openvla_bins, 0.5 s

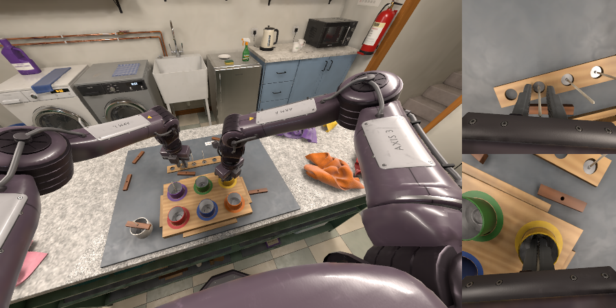R -14 106 660, -9 61 79, 70 -52 48, 2. L -226 50 724, 2 59 81, 100 5 -6, 24. Base. Camera 599, 0 -68 -73

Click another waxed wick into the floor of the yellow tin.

128 122 123 128 128 128 0 127 128 129 128 128 128 56 128 128 128
